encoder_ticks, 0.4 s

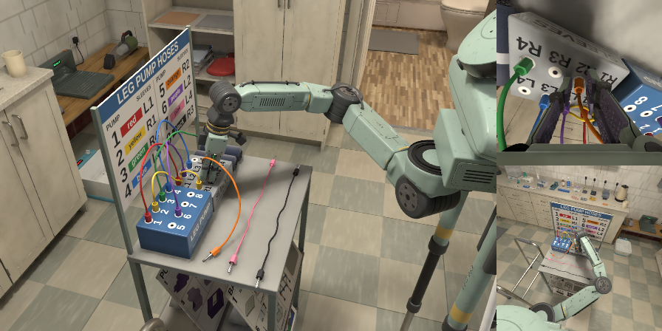R joints 58 99 -77 93 95 -89 16, 802 -81 87, 24 8 -97, -34 94 0, 22. Torso joints 598. Camera 479 859 858, 17 -78 -60, -98 -20 -1
2708,3171,1176,3103,3131,1036,2234,22,598

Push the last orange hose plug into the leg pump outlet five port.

2727,3178,1192,3124,3142,1024,2244,22,598
